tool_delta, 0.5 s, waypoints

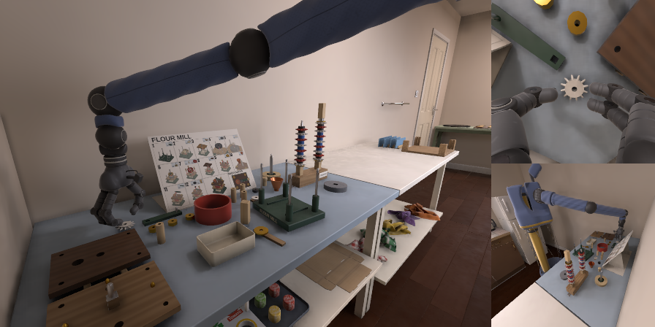R -392 345 647, 0 100 0, -31 0 -95, 49, tips 0 -37 160, 15 35 162, -15 35 162. Base. Camera 376, 0 25 97, 100 1 0

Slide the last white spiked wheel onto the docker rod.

R500501525500500501499t500500500i500500500m500500500 B500500500
